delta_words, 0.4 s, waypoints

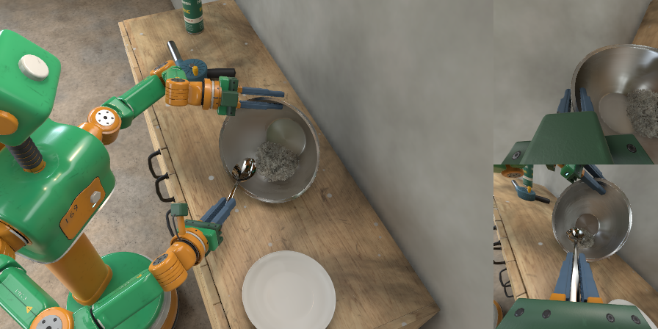R -44 770 474, 41 36 84, 90 -30 -32, 11. L 72 656 681, 98 17 7, -10 82 -56, 16. Camera 878, 0 80 60, 100 0 0

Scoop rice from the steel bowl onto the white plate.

R right 58 down 25 away 11 tipnear 7 cw 3 tipright 10 close 2 L left 1 up 1 near 2 tipaway 0 close 16
